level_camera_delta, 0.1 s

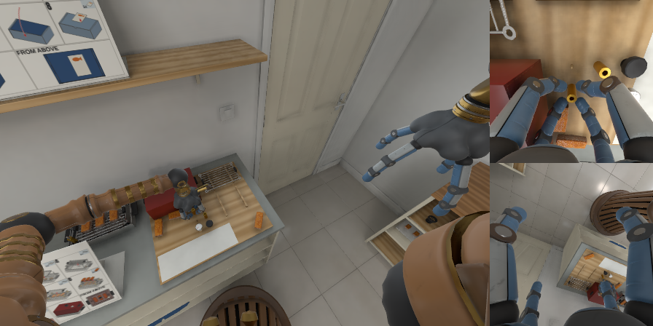R 436 377 299, 0 100 0, -99 0 -12, 195, tips 0 -110 179, 109 0 179, 0 109 179, -109 0 179. L -272 865 433, 0 100 0, 95 0 -31, 30, tips 0 25 179, 25 0 179, 0 -25 179, -25 0 179. Base. Camera 906, 0 75 66, 100 0 0

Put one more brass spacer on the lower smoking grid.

R500500500 L500500500500500500490t500495500i495500500m500505500r505500500 B500500500
